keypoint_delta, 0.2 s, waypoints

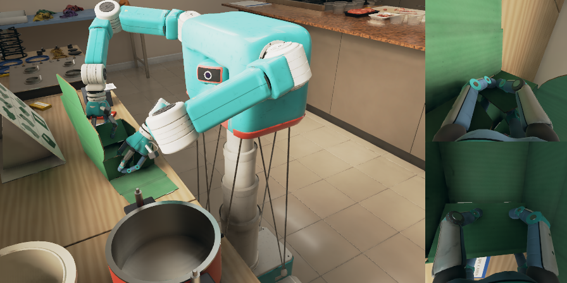R -415 555 1037, -3 98 -18, -99 -1 12, 68, tips 0 -39 123, 37 0 123, 0 43 124, -43 0 123. L -301 574 854, -64 70 -33, -4 -45 -89, 2, tips 0 8 122, 9 0 122, 0 -7 123, -7 0 123. Base. Camera 607, -2 50 87, 100 4 0

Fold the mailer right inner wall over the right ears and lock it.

R498509501493500504504499503t500506500i495500500m500499499r501500500 L506517505493490495492487486t500490494i483500490m500518488r519500488
